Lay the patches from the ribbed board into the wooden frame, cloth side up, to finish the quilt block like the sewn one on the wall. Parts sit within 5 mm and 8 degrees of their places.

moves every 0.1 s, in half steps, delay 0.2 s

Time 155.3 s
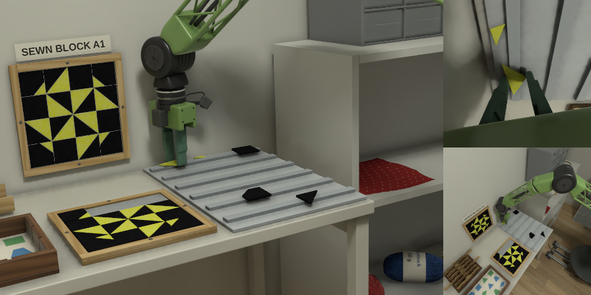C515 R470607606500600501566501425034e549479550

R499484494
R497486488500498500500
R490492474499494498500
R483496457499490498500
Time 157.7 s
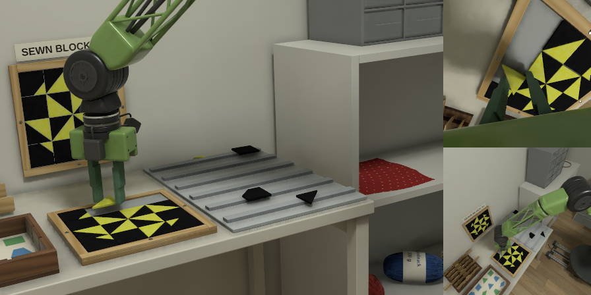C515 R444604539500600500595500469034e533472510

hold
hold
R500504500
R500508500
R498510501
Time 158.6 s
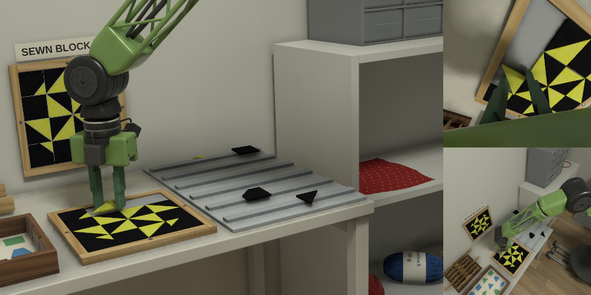C515 R444606539500600500595500469034e532473510

hold
hold
R499500498
hold
hold
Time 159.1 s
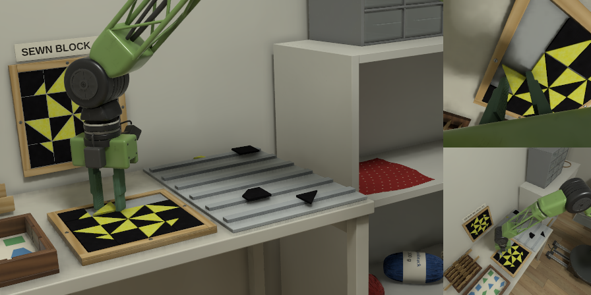C515 R444607539500600500595500469034e531474510

hold
R500500500500500500510
R500500500500500500503
R500494500
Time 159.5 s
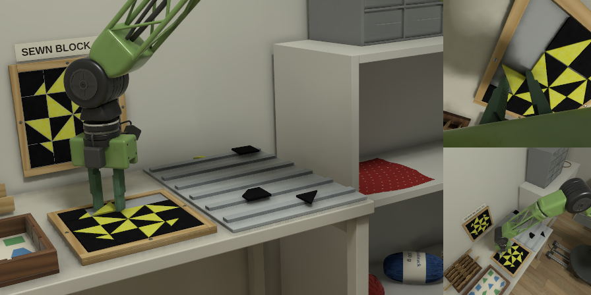C515 R444607539500600500595500469034e531474510

R500484500
R504474500500500500505
R511474499
R527480501
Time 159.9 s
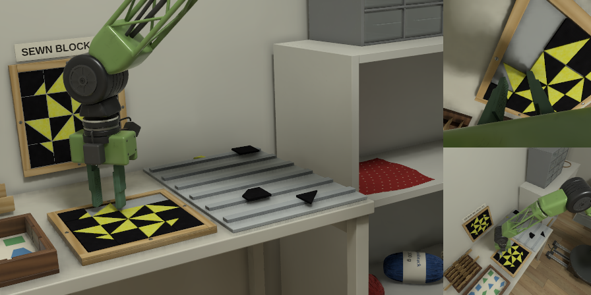C515 R444606539500600500595500469037e532473510

R552488503
R579492503500498500500
R601498504
R614498504
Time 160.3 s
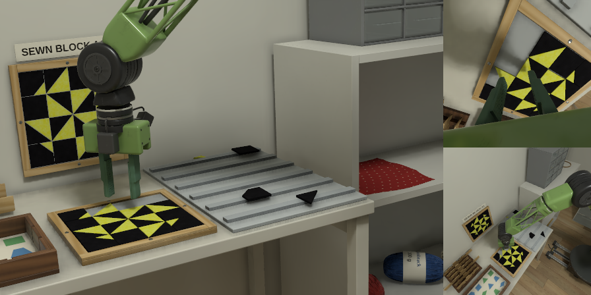C515 R450601539500600500595500469042e536466510

R621498504
R623500503
R623500505
R623500503
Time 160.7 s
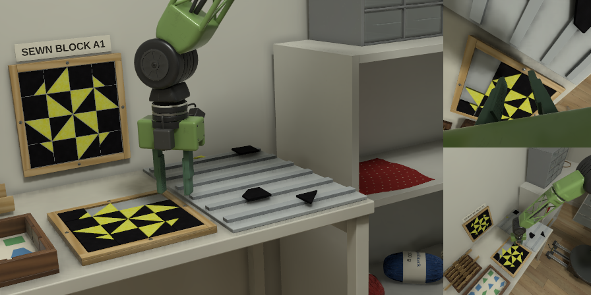C515 R478601540499600500595501470042e548452511

R621500504499498498500
R621500504
R621500504
R614500503
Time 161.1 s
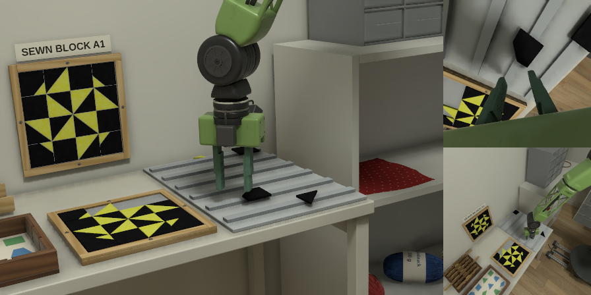C515 R502601540499600500595501470042e560441514

R601500504
R579500503
R551500501
R526500499
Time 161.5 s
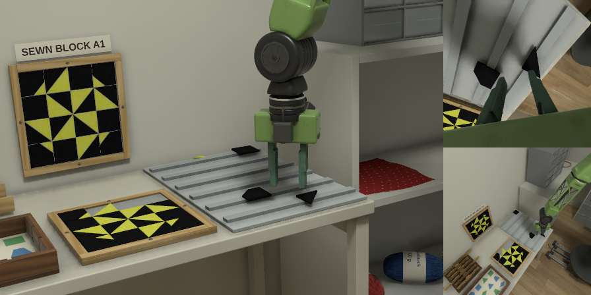C515 R529601541499600500596501471042e571433518

R511500499
R501500502
hold
hold
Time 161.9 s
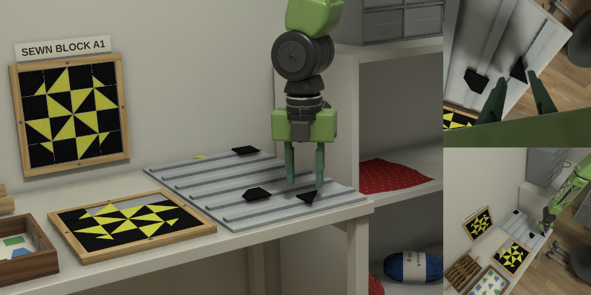C515 R534601541500600500596500470042e574431519

hold
R500506500500498500500
R500514500
R500518500
R500518500
